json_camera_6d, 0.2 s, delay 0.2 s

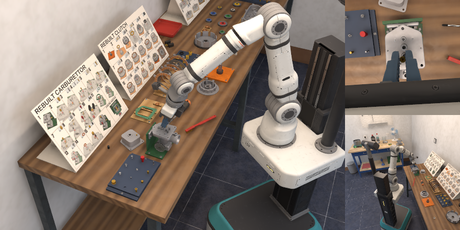R -28 30 1659, -28 64 72, 41 -59 69, 9. Base. Camera 2119, 0 -75 -66
{"arm": {"position": [-0.028, 0.030, 1.659], "rotation": [-0.870, -0.484, 0.099, 0.409, -0.595, 0.692], "gripper": 0.009}, "base": [0.000, 0.000, 0.000]}

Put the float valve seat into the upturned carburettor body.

{"arm": {"position": [-0.028, 0.038, 1.669], "rotation": [-0.866, -0.490, 0.099, 0.417, -0.598, 0.685], "gripper": 0.007}, "base": [0.000, 0.000, 0.000]}
